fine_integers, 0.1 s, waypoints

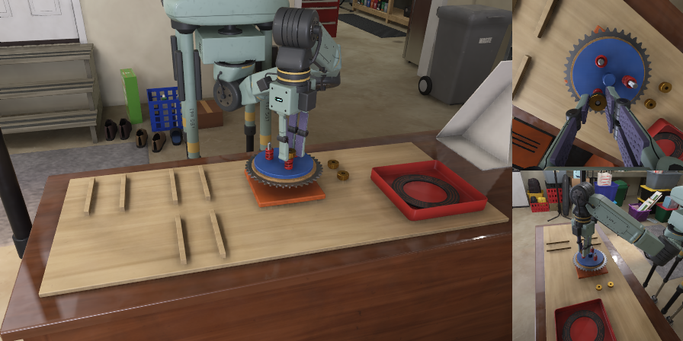R 779 4 123, 0 0 -100, -56 83 0, 25. Base. Camera 1520 -256 520, -84 21 -50, 24 97 1
77875,397,12270,-9134,30049,-22,2456,0,0,0

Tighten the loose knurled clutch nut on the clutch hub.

77784,383,12388,-891,31396,-23,1612,37,72,6
